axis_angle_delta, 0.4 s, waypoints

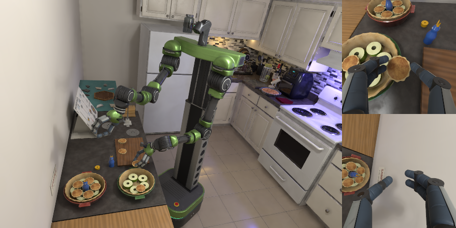R 865 50 1281, 88 1 -48, 48 -6 87, 26, tips 0 -22 145, 12 21 147, -12 21 146. L 601 57 953, 68 -20 -71, -39 -91 -12, 48, tips 0 33 146, 12 -30 147, -12 -34 147. Camera 1327 875 1916, -68 -56 -47, -68 72 13

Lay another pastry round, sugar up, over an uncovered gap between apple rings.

right position: 0.0 0.0 0.0; gripper: 2.7; thumb: 0.0 -0.1 0.0; index: 0.0 0.1 0.0; middle: 0.0 0.0 0.0
left position: 2.0 10.1 -1.9; rotation: 0.06 -0.03 -1.00 5.5; gripper: 3.3; thumb: 0.0 -0.2 0.0; index: 0.0 0.0 0.0; middle: 0.0 0.4 -0.1
